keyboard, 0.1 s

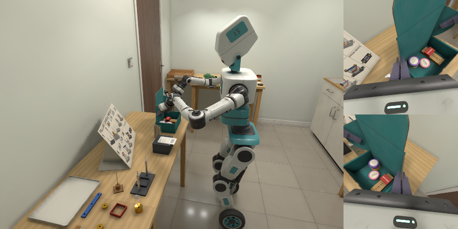R -49 653 1661, -67 70 -26, -37 -1 93, 2. L -107 653 1417, -47 70 53, 75 0 66, 2. Base. Camera 810, 0 42 91, 100 1 0

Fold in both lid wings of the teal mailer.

R> d1 s2 e6 x2 L> d2 w2 q6 x2
